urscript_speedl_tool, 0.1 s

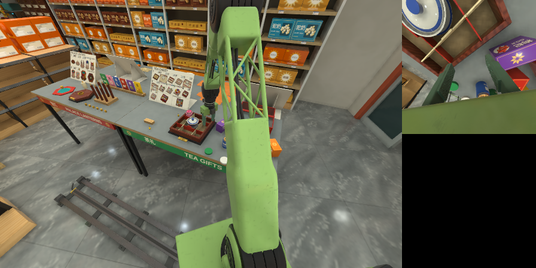R 51 646 802, 0 100 1, 79 0 61, 68. Base. Head -16 43. Camera 746, 0 69 73, 100 0 0

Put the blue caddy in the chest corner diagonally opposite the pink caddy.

speedl(in_tool([-0.230, 0.020, 0.017, 0.00, 0.00, 0.00]), a=5)
rq_move(89)
set_base([0.000, 0.000, 0.00])
set_head([0.00, 0.00])
